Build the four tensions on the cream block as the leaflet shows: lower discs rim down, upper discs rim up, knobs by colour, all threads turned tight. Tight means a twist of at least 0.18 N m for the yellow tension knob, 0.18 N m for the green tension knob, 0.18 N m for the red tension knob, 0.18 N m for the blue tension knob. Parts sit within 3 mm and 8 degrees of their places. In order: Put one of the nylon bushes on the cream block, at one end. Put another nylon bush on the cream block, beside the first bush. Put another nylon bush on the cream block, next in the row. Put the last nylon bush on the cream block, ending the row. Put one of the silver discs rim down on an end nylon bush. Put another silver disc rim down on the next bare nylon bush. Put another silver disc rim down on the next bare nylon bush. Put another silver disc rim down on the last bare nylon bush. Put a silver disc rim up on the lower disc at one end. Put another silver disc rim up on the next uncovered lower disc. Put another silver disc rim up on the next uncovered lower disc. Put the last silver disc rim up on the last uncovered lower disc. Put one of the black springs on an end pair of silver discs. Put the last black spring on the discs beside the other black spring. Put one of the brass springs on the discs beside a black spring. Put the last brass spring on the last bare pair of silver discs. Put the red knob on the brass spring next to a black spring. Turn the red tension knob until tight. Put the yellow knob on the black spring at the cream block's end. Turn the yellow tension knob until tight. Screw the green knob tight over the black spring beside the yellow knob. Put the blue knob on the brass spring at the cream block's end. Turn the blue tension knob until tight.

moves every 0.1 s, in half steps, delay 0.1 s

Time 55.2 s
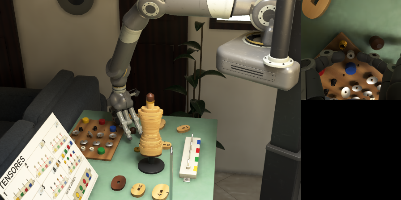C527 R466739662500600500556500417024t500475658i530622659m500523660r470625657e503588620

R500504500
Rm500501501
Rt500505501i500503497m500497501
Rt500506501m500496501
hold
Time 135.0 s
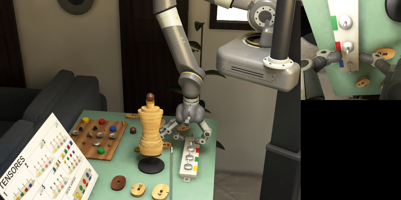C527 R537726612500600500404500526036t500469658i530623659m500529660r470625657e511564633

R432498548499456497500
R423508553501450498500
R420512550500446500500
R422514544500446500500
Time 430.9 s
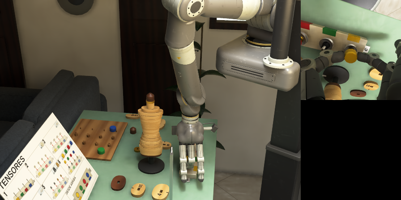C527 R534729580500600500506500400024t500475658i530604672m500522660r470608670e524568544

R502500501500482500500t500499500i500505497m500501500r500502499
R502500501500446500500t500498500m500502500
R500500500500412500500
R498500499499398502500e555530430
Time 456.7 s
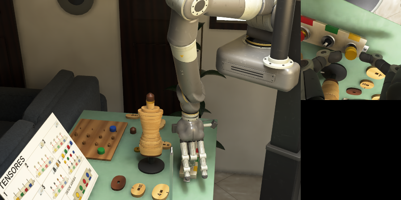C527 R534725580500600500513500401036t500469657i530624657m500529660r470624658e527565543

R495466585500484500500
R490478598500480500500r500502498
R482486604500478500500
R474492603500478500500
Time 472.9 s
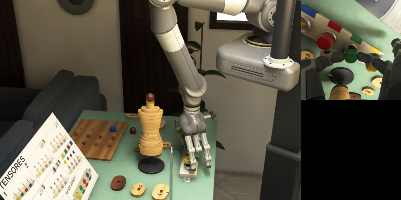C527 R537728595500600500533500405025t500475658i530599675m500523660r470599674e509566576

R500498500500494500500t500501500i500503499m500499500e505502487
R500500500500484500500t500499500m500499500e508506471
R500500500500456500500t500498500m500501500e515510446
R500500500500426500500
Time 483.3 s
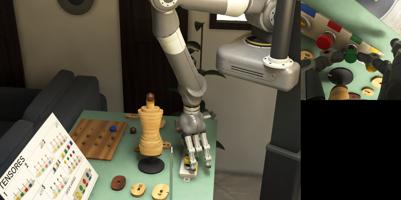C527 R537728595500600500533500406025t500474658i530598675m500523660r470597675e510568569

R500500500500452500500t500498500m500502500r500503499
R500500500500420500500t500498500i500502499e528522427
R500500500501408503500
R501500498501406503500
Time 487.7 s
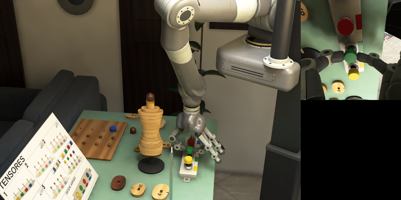C527 R537729595500600500590500457024t500475657i530614665m500522659r470616664e518573551

R502498501500594500500t500508497i500492505m500488496r500492505
R502498501498586499500t500507497i500492505m500490496r500493505
R502498501498552499500t500506497i500492505m500491496r500492505
R502500501500518500500t500505498i500493504m500492497r500494504
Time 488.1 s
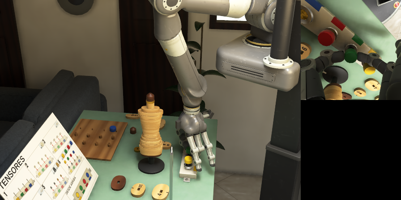C527 R537728595499600500540500408024t500475658i530606671m500522659r470607670e511568566

Rt500504498m500493497r500500499
Rm500494497r500500499
R502500501500496500500t500503498m500496498
R502500501500492500500t500501500i500501500m500498500r500499501
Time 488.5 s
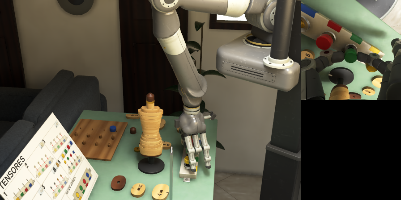C527 R537728595500600500532500405025t500475658i530599675m500523660r470603673e511568568

R502500501500482500500t500499500m500500501r500499501
R502500501500452500500t500498500m500502500
R502500501500420500500r500499501e526520433
R498500499500406500500
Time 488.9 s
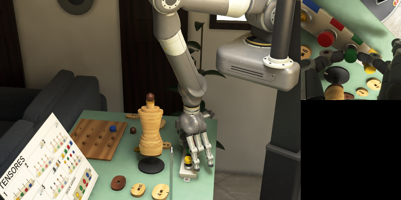C527 R537728595500600500550500413027t500473658i530601674m500524660r470602673e512569564

R498500499500406500500
R500500500499406502500
R500500500501412503500
R500500500502448501500
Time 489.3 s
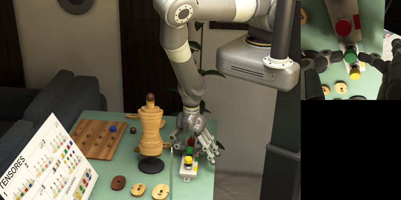C527 R537728595500600499595499469029t500472658i530600675m500525660r470602674e519574549

R501500498500484500500
hold
hold
R500500500500506500500t500504500i500524482m500497501r500523483
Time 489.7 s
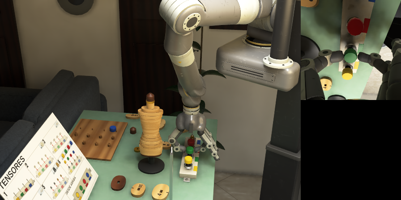C527 R537728595500600500600500492029t500472658i530600675m500525660r470602674e523576543

R499500502500518500500t500504499i500523484m500496499r500521484
R499500502500548500500t500508497i500514490m500490496r500513491
R501500503500580500500t500508496i500495504m500489494r500496503
R502498501500594500500i500492506r500492506
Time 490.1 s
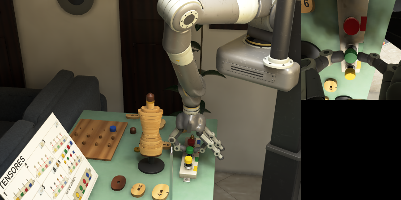C527 R537728595500600500597500474025t500474658i530620661m500523660r470620661e520575547

R502498501500594500500t500508497i500492506m500489495r500492506
R502498501500594500500i500492505m500490496r500492505
R502498501500586500500t500507497i500492505r500492505
R502498501498552499500t500506498i500492505m500491497r500492505
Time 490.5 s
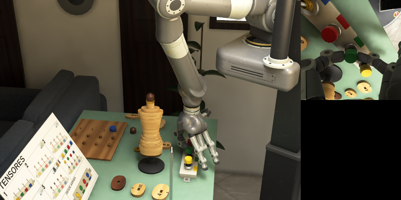C527 R537729595499600500554500416023t500475657i530611668m500522659r470611668e513570562

R502498501498518499500t500505498i500492505m500492497r500492505
Rt500504498i500493504m500493497r500493504
Rm500494497
R502498501500496500500t500503499i500499500m500496498r500498501
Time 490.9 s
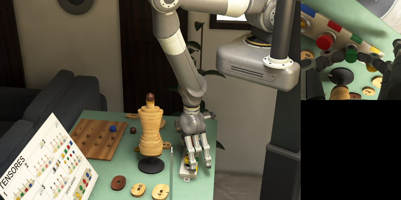C527 R537729595500600500532500405024t500475658i530601674m500523660r470601674e511568568

R502498501500492500500t500501500i500502499m500498500r500502499
R502500501500482500500t500499500m500501500
R502500501500452500500t500498500m500502500
R500500500500420500500
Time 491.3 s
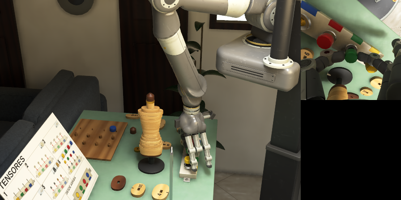C527 R537728595500600500539500408025t500475658i530601674m500524660r470601674e511568567

R499500497500406500500e534522419
R498500499499406502500t500499500
R500500500499406502500
R500500500501412503500
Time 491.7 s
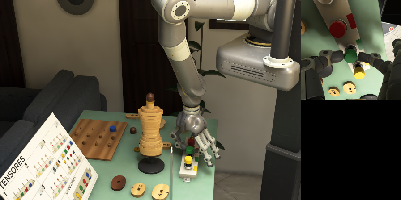C527 R537728596500600499587499452029t500473658i530602673m500525660r470602674e517573552

R500500500502446501500
hold
R500500500t500500499
hold
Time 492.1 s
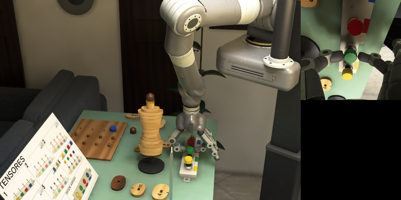C527 R537728596500600500600500492029t500472658i530602673m500525660r470602674e523577543

Rt500503500i500523483m500497500r500523483
R500498500499506502500t500504499i500521485m500495498r500521485
R500498500499516502500t500508497i500512491m500488495r500513491
R502500501500548500500t500510495i500494504m500485492r500494504
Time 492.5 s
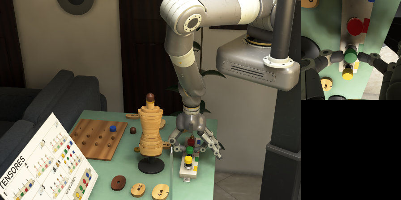C527 R537728595500600500600500490027t500473658i530617663m500524660r470616664e523577543

R502500501500580500500i500492506m500486493r500492506
R500498500500592500500t500510496i500492505m500487494r500492506
R502498501498594499500t500508497i500492505m500489495r500492505
R502498501498594499500i500492505m500489496r500492505
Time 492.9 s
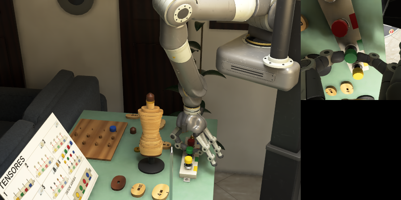C527 R537729595499600500581501442023t500475657i530612666m500522659r470612666e517572553

R500498500499588497500t500506497i500492505m500491496r500492505
R500498500501554498500t500506498i500492504m500492497r500492505
Rt500505498i500492504m500493497r500492504
Rt500504498i500493504m500493497
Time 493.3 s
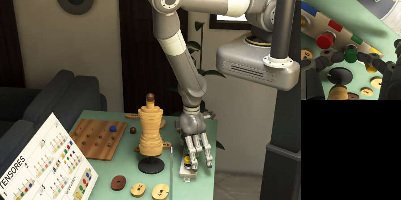C527 R537729595500600500533500406024t500475657i530603672m500523660r470603672e511568567

Rt500502499i500495503m500496498r500496502
Rt500501499i500499501m500498499r500499500
R502498501498494499500t500501500i500502499m500499500r500501500
R500500500498484499500t500499500i500503498m500499500r500502499
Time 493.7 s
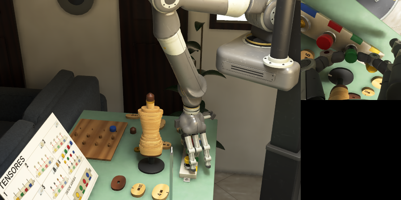C527 R537728595500600500533500406025t500475657i530596676m500523660r470597675e511568567

R500500500500452500500t500498500m500501500
R502500501499420502500m500501500
R502500501499408502500
R500500500502406501500e541528417
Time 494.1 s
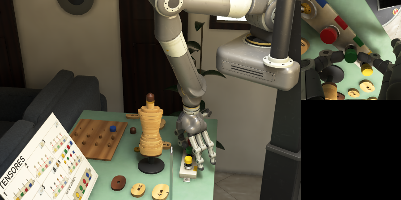C527 R537728595500600499564499423028t500473658i530599674m500525660r470599674e514570560

R500500500502406501500
R501500498499412502500
R500500500499446502500
hold
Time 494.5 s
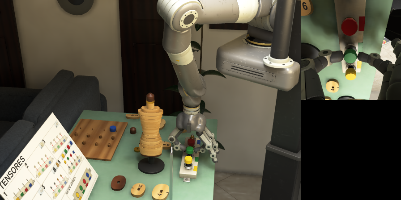C527 R537728595500600500599500484029t500472658i530599674m500524660r470599674e522576544

hold
hold
R501500498500506500500t500501500i500526483m500499500r500526483
R501500498500518500500t500505499i500523485m500494498r500523485
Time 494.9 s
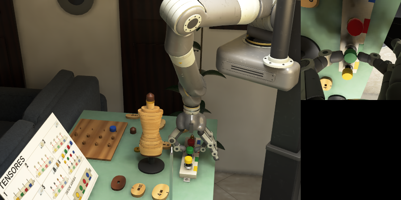C527 R537728595500600500600500492029t500472658i530599674m500524660r470599674e523577543

R500500500500548500500t500508497i500512492m500488495r500513492
R500500500500578500500t500511496i500494504m500485493r500493505
R502500501500592500500t500509496i500492506m500487494r500492506
R501498503500596500500t500509497i500492505m500488495r500492506e467474569
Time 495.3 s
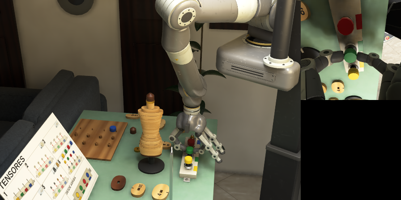C527 R537729595499600500591500458024t500474657i530617663m500522659r470617663e519574550

R502498501499594497500t500507497i500492505m500490495r500492505
R502498501499588497500t500506498i500492505m500491496r500492505
R502498501500554500500t500505498i500492505m500493497r500493504
R504498501500516500500i500492505m500494497r500493504
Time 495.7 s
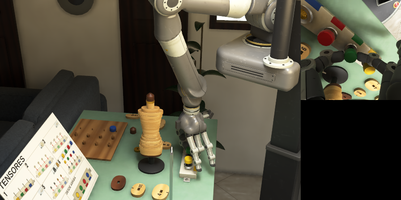C527 R537729595500600500540500408024t500475658i530607670m500522660r470606671e512569565

Rt500504499i500491504m500494498r500494503
R502500501t500504499i500493504m500495498
R500500500500500500500t500503499i500496502r500497501
Rm500495498r500497501
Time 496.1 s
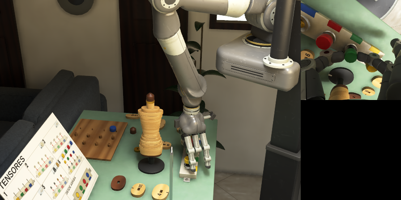C527 R537728595500600500533500405025t500474658i530597675m500523660r470599674e511568567

Ri500500499
hold
Ri500501499m500496498
R502500501500494500500t500501499i500501500m500498499
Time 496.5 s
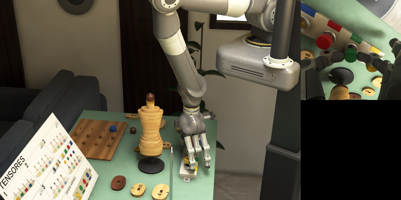C527 R537728595500600500532500405025t500474658i530596675m500523660r470596675e511568567

R504500501500486500500t500499500i500500501m500501500
R502500501500458500500t500498500m500502500
R502500501500424500500t500498500m500502500
R500500500500408500500
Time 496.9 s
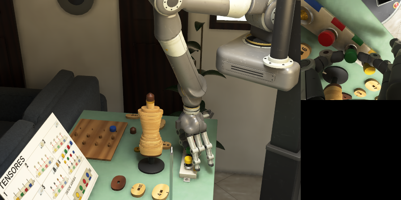C527 R537728595500600500554500416028t500473658i530597676m500525660r470596675e512569564

R500500500500406500500
R500500500499406502500t500499500
R500500500499408502500
R501500498500438500500
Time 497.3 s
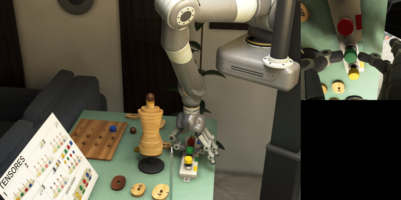C527 R537728595500600500596500474030t500472658i530596676m500525660r470596675e519574549

hold
R499500502
Rt500501500i500506497r500507497
Rt500503500i500529481m500497500r500528481
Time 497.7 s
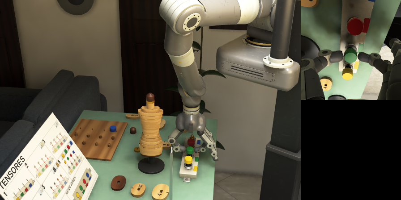C527 R537728595500600499600500492030t500471658i530596676m500525660r470596675e523577543

R502500501502504501500t500503499i500527482m500496498r500526483
R501500503500512500500t500507497i500515490m500489495r500514490
R502500501500542500500t500510495i500497502m500485492r500495504
R499500502500574500500i500492506m500487494r500492506
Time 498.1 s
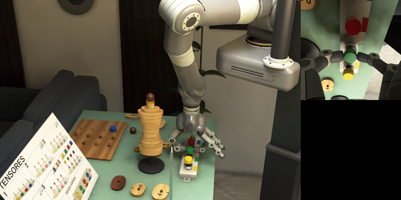C527 R537729595500600500599500483025t500473657i530621661m500522659r470620661e522576544

R499498502500590500500i500492506m500487495r500492506
R501498503500594500500t500508497i500492505m500488495r500492505
R501498503500596500500t500507498i500492505m500489496r500492505
R502498501500592500500t500506498i500492505m500491496r500492505
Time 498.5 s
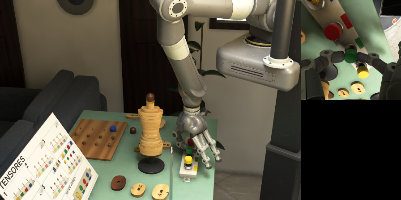C527 R537729595500600500565500424023t500475657i530610668m500521659r470610668e515571557

R502498501498560499500t500505498i500492505m500492497r500492505
R501498503498522499500t500504499i500492505m500494498r500492505
Rt500503499i500492504m500495498r500492504
hold
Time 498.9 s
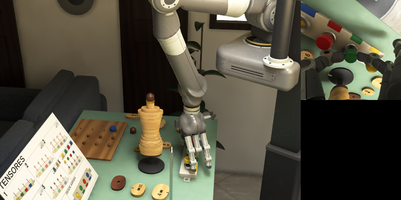C527 R537729595500600500533500406024t500475657i530601674m500522660r470600674e511568567

Rt500502499i500498501m500496498r500498501
R502500501500496500500t500501499i500502499m500498499r500502499
R502500501500488500500t500499500i500503499m500499500r500503499
R502500501500458500500t500498500m500501500
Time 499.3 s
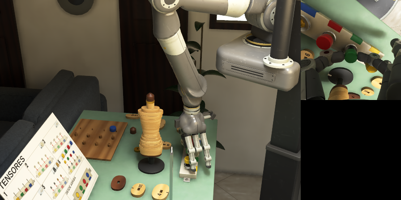C527 R537729595500600500535500406025t500474657i530598675m500523660r470598675e511568567

R502500501500424500500t500498500m500502500e526520435
R500500500500408500500
R498500499500406500500
R498500499499406502500t500499500
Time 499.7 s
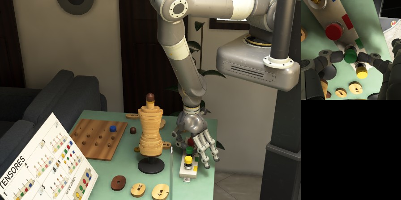C527 R537729596501600500581499441029t500472657i530600674m500525660r470600675e515571556

R500500500499408502500
R503500499502438501500i500506497r500506496
Ri500507496r500507496
R500500500499498502500t500501500
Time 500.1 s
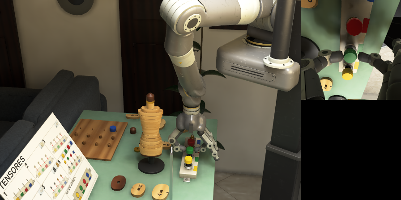C527 R537728595500600500600500492030t500471657i530603673m500525660r470602673e523577543

hold
hold
R500500500500506500500i500518486m500498500r500519486
R500500500500518500500t500502500i500517487m500497499r500517487
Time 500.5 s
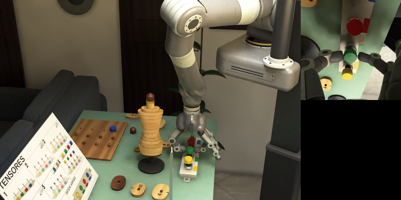C527 R537729595500600500600500491030t500472658i530607670m500525660r470607670e523577542

R500500500500548500500t500506498i500510493m500490496r500510493
R501500503500578500500t500511496i500495504m500484492r500498501
R501500503500592500500t500511495i500492506m500484492r500494505
R499498502501596498500t500511496i500492506m500485493r500493505
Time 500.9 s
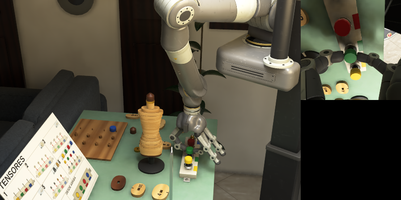C527 R537729595499600500586501450023t500474657i530618663m500521659r470618663e519574549

R502498501499596497500t500509496i500492506m500486494r500492506
R502498501498588499500t500508497i500492505m500488495r500492505
R502498501500552500500t500506498i500492505m500490496r500492505
R502498501500516500500t500505498m500491496r500494504
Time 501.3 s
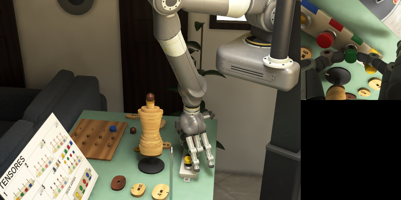C527 R537729595500600500535500406023t500475657i530608670m500522659r470609669e512569565

Rt500504498i500493504m500493497r500493504
Rt500503499i500493504m500494498
Rt500502499i500496502m500496498r500498501
R502498501500494500500t500501500i500502499m500498500r500503499
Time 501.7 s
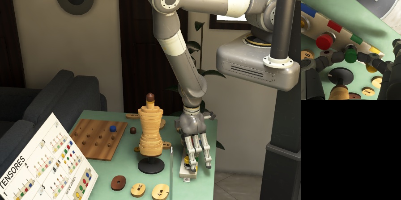C527 R537729595500600500533500406024t500475657i530601674m500522660r470601674e511569567

R502498501500482500500t500499500i500505497m500500499r500504498
R502500501500452500500t500498500m500501500e514510460
R502500501500422500500m500501499r500501499
R498500499500408500500r500501499
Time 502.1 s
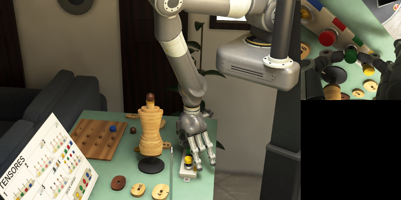C527 R537729596500600500557500418027t500473658i530604672m500524660r470602674e513569563

R498500499500404500500t500499500r500504497
R500500500499406502500r500501499
R500500500499412502500r500500499e544536426
R500500500500446500500r500500499
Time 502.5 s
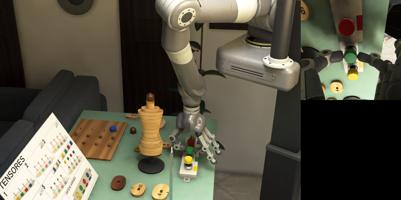C527 R537728596500600500597500477029t500472658i530605671m500524659r470598676e520575548

hold
Rr500506497
Rr500508495
Rt500504500i500520486m500498501r500531478
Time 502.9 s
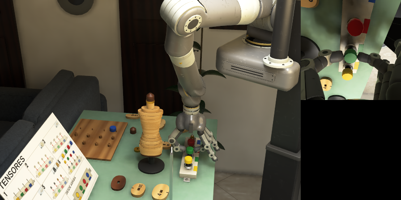C527 R537729596500600500600500492029t500472658i530605671m500524659r470595678e523577542

R500500500500506500500t500505498i500517488m500494498r500526481
R500500500500516500500t500510496i500508495m500486494r500519487
R500500500500548500500t500512494i500493505m500482490r500504497
R500500500500580500500t500510495i500492506m500485492r500496503
